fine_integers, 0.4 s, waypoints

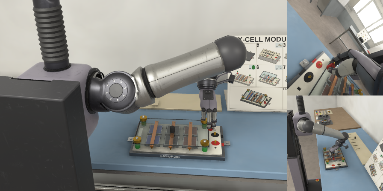R 313 -372 86, -3 0 -100, -99 -13 3, 8, tips 12 28 105, 20 49 106, 5 49 105, -9 36 47. Base. Camera -679 -430 694, 86 24 -45, 25 -97 -5
31348,-37198,8644,23422,-20629,-254,769,1217,2847,10454,2010,4879,10585,519,4874,10534,-855,3635,4678,0,0,0

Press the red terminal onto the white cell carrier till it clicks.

31207,-37144,7714,23244,-20748,-329,0,1413,4541,9860,1769,3893,10281,447,4324,10274,-852,3591,4716,-4,-5,-3
